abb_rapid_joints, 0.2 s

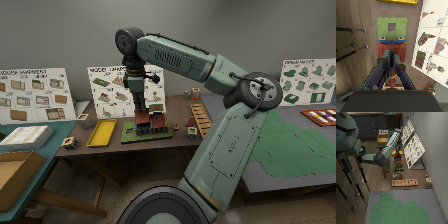R joints 51 112 -68 108 121 -100 -28, 632 79 1029, -1 6 -100, 100 5 0, 8. Torso joints 612. Base. Head -5 43. Camera 239 -7 1347, 73 -7 -68, -9 -100 0
MoveAbsJ [51.4,112.4,-67.6,108.3,120.7,-99.7,-28.1], vmax, fine, tool0;
g_MoveTo 7.6;
Set_torso [611.7];
Set_base [0.0,0.0,0.0];
Set_head [-5.1,42.7];

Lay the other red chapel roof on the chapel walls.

MoveAbsJ [53.1,109.9,-67.0,109.5,120.4,-98.1,-28.7], vmax, fine, tool0;
g_MoveTo 0.0;
